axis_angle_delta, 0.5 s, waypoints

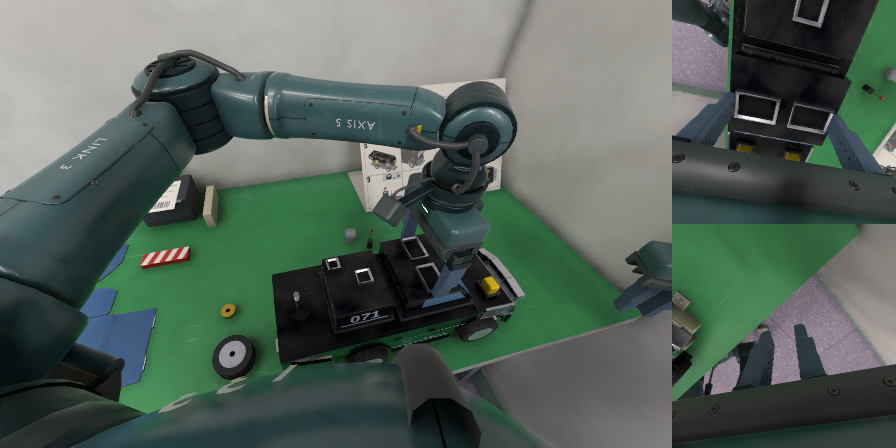R 433 -381 114, 1 -1 -100, 0 -100 1, 23. L 379 -38 185, 0 0 -100, 87 49 0, 98. Base. Head 16 46. Camera 107 22 511, 67 19 -72, 27 -96 0

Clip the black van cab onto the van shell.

right position: 0.0 0.0 0.1; rotation: -0.02 -0.03 1.00 0.6
left position: 0.0 0.0 -1.5; rotation: -0.10 -0.99 0.00 0.7; gripper: 8.8
base: 0.0 0.0 0.0
head: -0.1 0.0
